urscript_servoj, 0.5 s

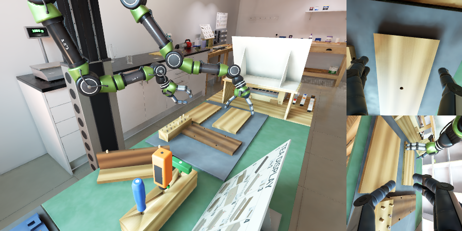R joints -63 8 92 -2 -78 33, 397 280 138, 69 54 -49, 50 14 86, 36, tips 0 -27 145, 12 26 147, -12 26 147. L joints 30 29 56 24 -51 141, 632 499 47, 0 0 -100, 100 1 0, 126, tips 0 81 142, 12 -80 143, -12 -80 143. Torso joints 727. Base. Camera 932 -538 534, -55 70 -46, 79 61 -1
servoj([-1.1029, 0.1452, 1.6062, -0.0419, -1.3565, 0.5674]) # right
rq_move(182) # right
set_thumb([0.000, -0.027, 0.145]) # right
set_index([0.012, 0.026, 0.147]) # right
set_middle([-0.012, 0.026, 0.147]) # right
servoj([0.5245, 0.5070, 0.9761, 0.4242, -0.8958, 2.4562]) # left
rq_move(0) # left
set_thumb([0.000, 0.081, 0.142]) # left
set_index([0.012, -0.080, 0.143]) # left
set_middle([-0.012, -0.080, 0.143]) # left
set_torso([0.727])
set_base([0.000, 0.000, 0.0000])

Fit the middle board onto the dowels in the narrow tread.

rq_move(181) # right
set_thumb([0.000, -0.028, 0.146]) # right
servoj([0.5256, 0.5300, 0.8640, 0.4568, -0.8173, 2.4041]) # left
set_thumb([0.000, 0.082, 0.142]) # left
set_index([0.012, -0.081, 0.143]) # left
set_base([0.000, 0.000, -0.0001])
